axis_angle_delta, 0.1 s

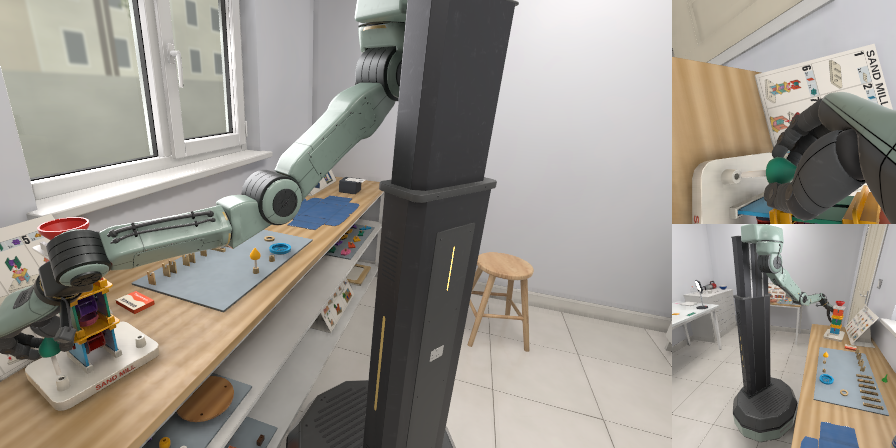R 134 739 126, 40 -17 -90, 40 92 0, 29, tips 20 32 149, 31 80 150, 8 80 150, -13 50 72. Base. Camera -619 632 595, 76 -55 -35, -57 -82 4

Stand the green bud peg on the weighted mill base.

position: 0.0 -0.3 -0.3; rotation: 0.93 0.38 0.00 1.1; gripper: 1.4; thumb: 0.1 0.6 -0.1; index: 0.0 -0.2 -0.1; middle: 0.0 -0.3 -0.1; ring: 0.0 0.0 0.0
base: 0.0 0.0 0.0
